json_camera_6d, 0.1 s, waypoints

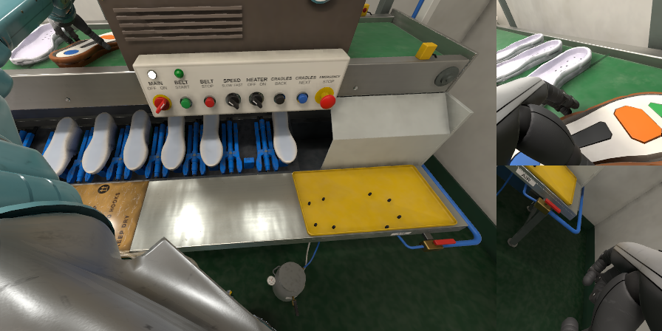R 611 391 296, 15 66 73, 30 -74 61, 30, tips 16 16 107, 16 78 107, 6 43 74. L -478 -370 631, 14 21 97, 95 25 -19, 96, tips 15 12 123, 21 -106 124, 4 -106 125. Base. Head 36 50. Camera 589, 0 -64 -77
{"right": {"position": [0.611, 0.391, 0.296], "rotation": [-0.943, -0.131, 0.306, 0.299, -0.736, 0.608], "gripper": 0.030, "thumb": [0.016, 0.016, 0.107], "index": [0.016, 0.078, 0.107], "middle": [0.006, 0.043, 0.074]}, "left": {"position": [-0.478, -0.370, 0.631], "rotation": [0.286, -0.945, 0.161, 0.948, 0.254, -0.191], "gripper": 0.096, "thumb": [0.015, 0.012, 0.123], "index": [0.021, -0.106, 0.124], "middle": [0.004, -0.106, 0.125]}, "base": [0.000, 0.000, 0.000], "head": [0.630, 0.872]}

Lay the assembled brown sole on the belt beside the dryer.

{"right": {"position": [0.610, 0.392, 0.297], "rotation": [-0.943, -0.131, 0.306, 0.299, -0.736, 0.607], "gripper": 0.030, "thumb": [0.016, 0.016, 0.107], "index": [0.016, 0.077, 0.108], "middle": [0.006, 0.044, 0.073]}, "left": {"position": [-0.479, -0.390, 0.589], "rotation": [0.285, -0.945, 0.161, 0.948, 0.253, -0.193], "gripper": 0.096, "thumb": [0.015, 0.013, 0.124], "index": [0.021, -0.106, 0.124], "middle": [0.004, -0.107, 0.126]}, "base": [0.000, 0.000, 0.000], "head": [0.627, 0.872]}
